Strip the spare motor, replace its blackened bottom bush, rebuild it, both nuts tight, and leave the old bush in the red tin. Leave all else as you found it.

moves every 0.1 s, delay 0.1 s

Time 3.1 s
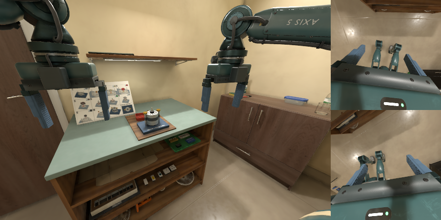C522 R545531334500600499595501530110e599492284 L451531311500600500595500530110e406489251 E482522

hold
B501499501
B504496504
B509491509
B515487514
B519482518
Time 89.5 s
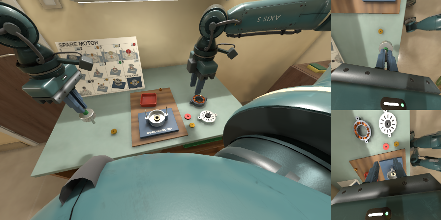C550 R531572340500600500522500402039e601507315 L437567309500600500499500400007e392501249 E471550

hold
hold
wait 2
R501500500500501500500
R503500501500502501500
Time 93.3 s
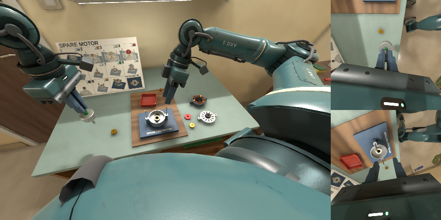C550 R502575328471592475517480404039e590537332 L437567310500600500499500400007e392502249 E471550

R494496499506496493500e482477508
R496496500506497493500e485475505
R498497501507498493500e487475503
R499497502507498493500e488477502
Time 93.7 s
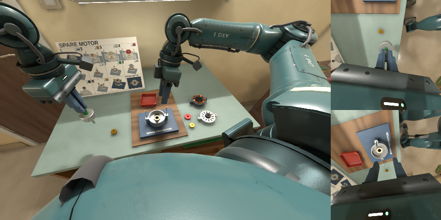C550 R498573327483597483522486403039e583527335 L437567309500600500499500400007e392501249 E471550

R501496503506499494500e489478500
R502496505506500494500e492480499
R502496505506500495500e492483499
R502497504505500495500e493485499
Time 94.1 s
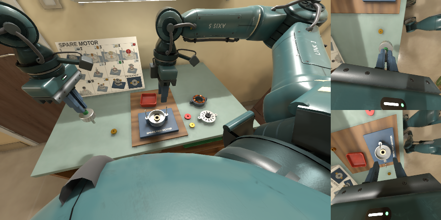C550 R498572328491599490522493403039e578518335 L437567310500600500499500400007e392501249 E471550

R503497504504500496500e494487498
R503498503504500497500e496488497
R502498503503500497500
R501498502502500498500
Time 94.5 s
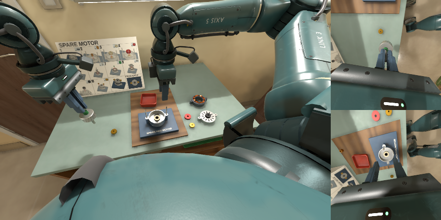C550 R500571330498600498522499402039e576512334 L437567309500600500499500400007e392501249 E471550

hold
hold
R500502500
R495510499
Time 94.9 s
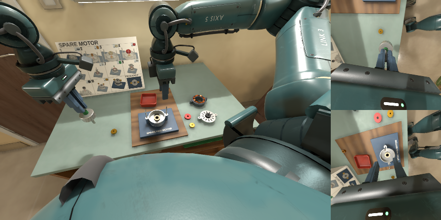C550 R500570331500600500522500402039e575511334 L437567309500600500499500400007e392501249 E471550

R489521497e487502505
R484532496e479504508
R482539496
R485543497
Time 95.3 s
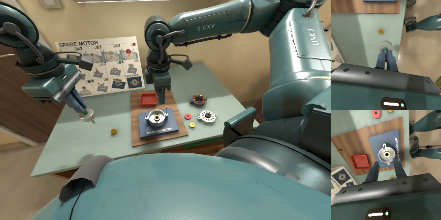C550 R496578330500600500522500402039e570512336 L437567309500600500499500400007e392501249 E471550

R491544498
R496537499
R499526499
R500513500
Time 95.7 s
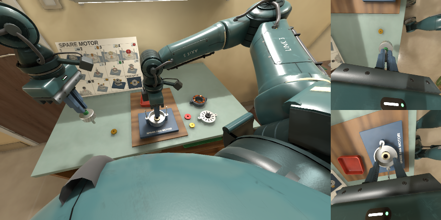C550 R492596329500600500522500402039e562519340 L437567309500600500499500400007e392501249 E471550

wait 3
R500500500
hold
hold
R501509500
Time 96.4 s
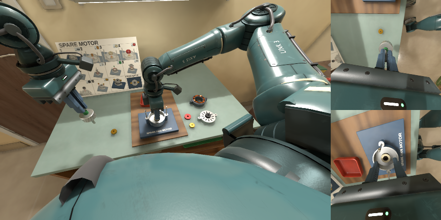C550 R492599329500600500522500402039e562521341 L437567309500600500499500400007e392501249 E471550

R501517500
R501520500
R500517500e494505501
R500510500
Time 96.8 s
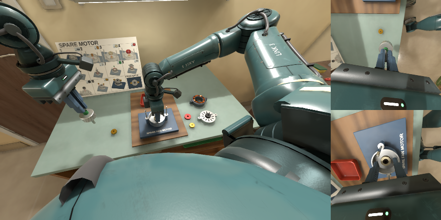C550 R492605329500600500522500402039e561524341 L437567309500600500499500400007e392501249 E471550

R500503500
R500500500
R500500500500500500461
hold
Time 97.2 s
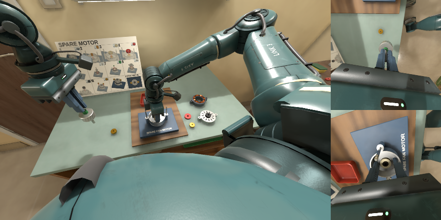C550 R492607329500600500522500402039e560524341 L437567310500600500499500400007e392501249 E471550

hold
hold
hold
hold
R500486500
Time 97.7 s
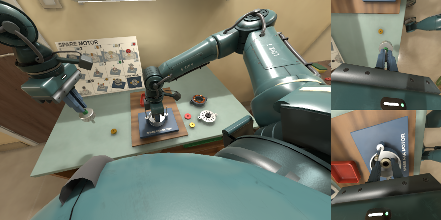C550 R492607329500600500522500402029e560524341 L437567310500600500499500400007e392501249 E471550

R500470500
R501458500
R504456502
R513465509
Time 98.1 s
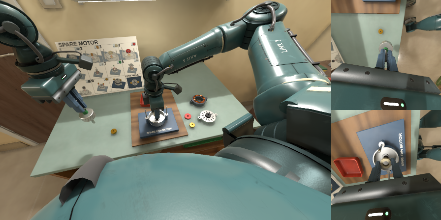C550 R492596329500600500522500402029e563519340 L437567310500600500499500400007e392501249 E471550

R524478517
R534491524e537501489
R540501528
R541513529
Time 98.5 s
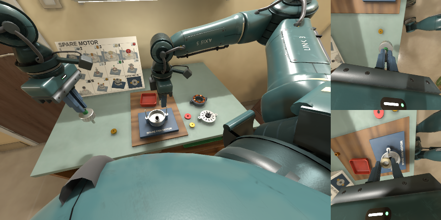C550 R501586335500600500522500402029e575517336 L437567309500600500499500400007e392501249 E471550

R539522528
R536530526
R533535523
R530538522
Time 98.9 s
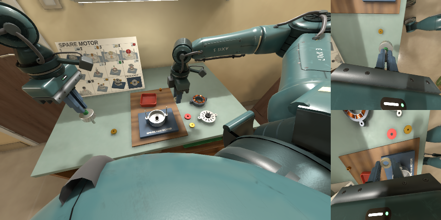C550 R517594347499600500522500402029e589524331 L437567309500600500499500400007e392501249 E471550

R526538519e509510495
R518539513e503509499
R509537506
R503530502
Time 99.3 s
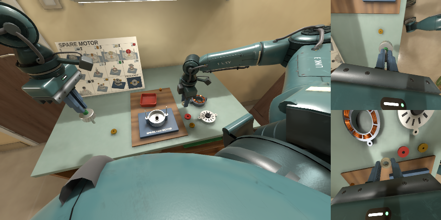C550 R528610355500600500522500402029e593530329 L437567309500600500499500400007e392501249 E471550

R500520500
R499510500
hold
hold
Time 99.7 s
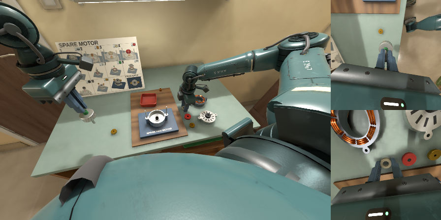C550 R528620355500600500522500402029e592533330 L437567310500600500499500400007e392501249 E471550

hold
R500500500
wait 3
R500500500500500500510
hold
hold
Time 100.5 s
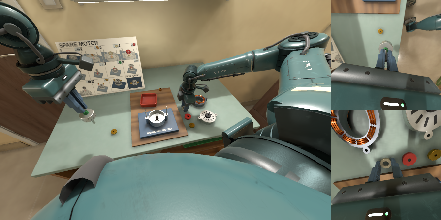C550 R528620355500600500522500402032e592533330 L437567309500600500499500400007e392501249 E471550

hold
R500495500
R500483499
R496470497
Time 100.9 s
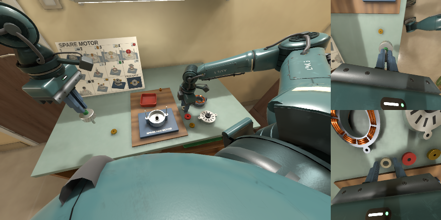C550 R528619355500600500522500402039e592533330 L437567309500600500499500400007e392501249 E471550

R489460492
R482457487500501499488
R475459483
R471463479500500500500e483482508
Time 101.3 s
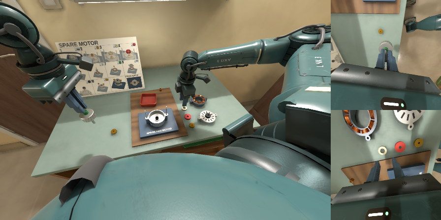C550 R524604352500600500521500402033e593529329 L437567310500600500499500400007e392501249 E471550

R468466477e480480509
R466471475e473481511
R462480473e467483513
R459488472
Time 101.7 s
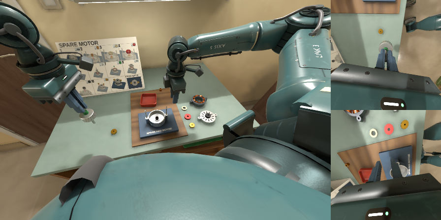C550 R509589342500600501521500402027e584521333 L437567310500600500499500400007e392501249 E471550

R460497472
R466506475
R476517483
R486526491
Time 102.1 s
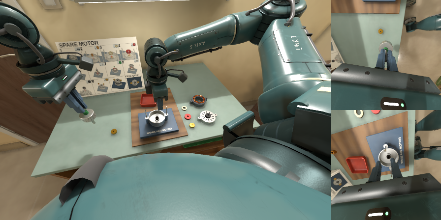C550 R494589331501600500521500402027e568517338 L437567309500600500499500400007e392501249 E471550

R495529497e489508504
R499524499e495508503
R501513500
hold
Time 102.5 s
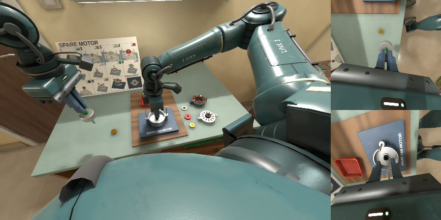C550 R492599329501600500521500402027e562520340 L437567310500600500499500400007e392501249 E471550

hold
hold
hold
R500508500
R499516499
